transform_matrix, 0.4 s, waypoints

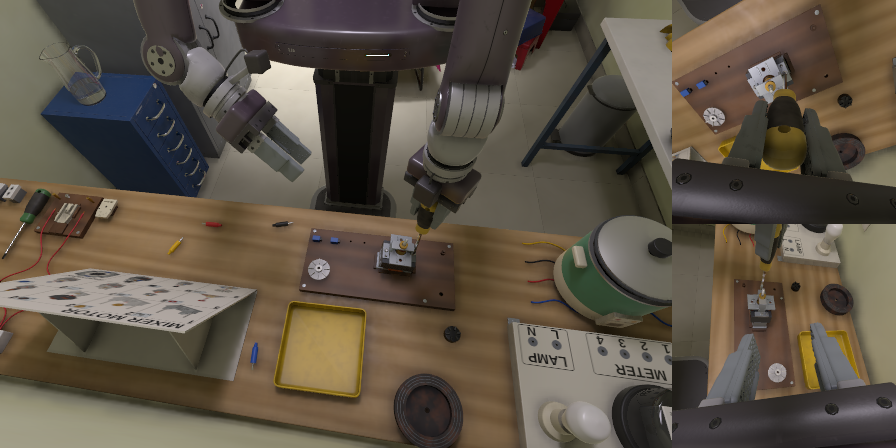R 398 -38 324, 25 75 -62, 92 1 38, 50. L 418 186 242, 2 0 -100, 58 81 1, 33. Base. Camera 738 89 738, -49 -10 -87, -14 99 -4
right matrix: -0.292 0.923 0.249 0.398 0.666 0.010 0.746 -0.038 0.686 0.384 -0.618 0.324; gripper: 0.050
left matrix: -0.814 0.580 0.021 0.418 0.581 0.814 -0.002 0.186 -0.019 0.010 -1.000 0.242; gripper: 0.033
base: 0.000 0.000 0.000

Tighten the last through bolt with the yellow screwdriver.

right matrix: -0.292 0.924 0.249 0.399 0.666 0.010 0.746 -0.039 0.686 0.383 -0.618 0.324
left matrix: -0.012 1.000 0.009 0.415 1.000 0.012 -0.002 0.187 -0.002 0.009 -1.000 0.238; gripper: 0.000
